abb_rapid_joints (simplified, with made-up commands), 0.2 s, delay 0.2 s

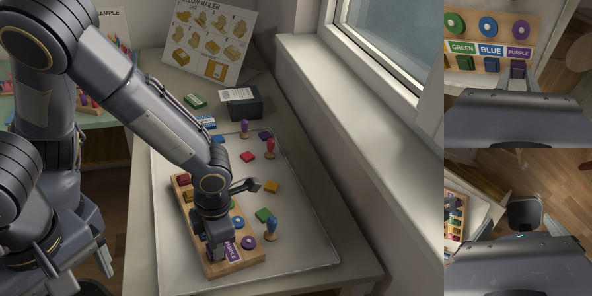R joints -58 35 -19 92 -5 68 43, 373 56 251, 0 0 -100, 0 -100 0, 110. L joints -26 41 -60 115 28 36 14, 385 333 71, 0 0 -100, 87 -49 0, 32. Torso joints 484. Base. Camera 680 20 688, -50 59 -63, 77 64 -2
T_ROB_R: MoveAbsJ [-58.4,34.7,-19.2,92.3,-4.5,68.0,43.2], v10, fine, tool0;
T_ROB_R: g_MoveTo 110.0;
T_ROB_L: MoveAbsJ [-25.9,40.5,-60.1,115.2,28.1,35.5,14.3], v10, fine, tool0;
T_ROB_L: g_MoveTo 32.0;
Set_torso [483.6];
Set_base [0.0,0.0,0.0];

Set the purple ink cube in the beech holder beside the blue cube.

T_ROB_L: MoveAbsJ [-24.6,40.9,-59.0,115.2,28.5,34.6,13.4], v30, fine, tool0;
T_ROB_L: g_MoveTo 25.9;
Set_base [0.1,0.0,0.0];
